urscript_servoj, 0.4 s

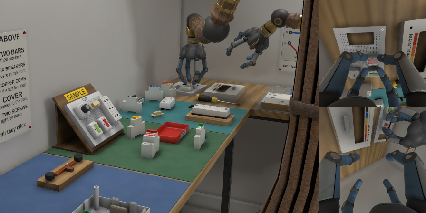R joints -28 -40 15 137 -10 -54 46, 460 -271 184, 72 -6 -69, 63 -37 69, 109, tips 0 -64 179, 64 0 179, 0 65 179, -64 0 179. L joints -15 27 -29 70 13 -94 100, 621 -108 58, 0 0 -100, -52 -85 0, 44, tips 0 31 179, 33 0 179, 0 -33 178, -32 0 179. Torso joints 577. Camera -685 1543 526, 65 -71 -28, -73 -68 3
servoj([-0.4843, -0.7037, 0.2621, 2.3860, -0.1707, -0.9496, 0.7966]) # right
rq_move(113) # right
set_thumb([0.000, -0.064, 0.179]) # right
set_index([0.064, 0.000, 0.179]) # right
set_middle([0.000, 0.065, 0.179]) # right
set_ring([-0.064, 0.000, 0.179]) # right
servoj([-0.2602, 0.4740, -0.4976, 1.2180, 0.2183, -1.6425, 1.7450]) # left
rq_move(197) # left
set_thumb([0.000, 0.031, 0.179]) # left
set_index([0.033, 0.000, 0.179]) # left
set_middle([0.000, -0.033, 0.178]) # left
set_ring([-0.032, 0.000, 0.179]) # left
set_torso([0.577])

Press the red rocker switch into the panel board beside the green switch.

rq_move(112) # right
set_thumb([0.000, -0.065, 0.179]) # right
set_index([0.065, 0.000, 0.179]) # right
set_ring([-0.065, 0.000, 0.179]) # right
rq_move(221) # left
set_thumb([0.000, 0.022, 0.176]) # left
set_index([0.021, 0.000, 0.175]) # left
set_middle([0.000, -0.022, 0.175]) # left
set_ring([-0.020, 0.000, 0.175]) # left
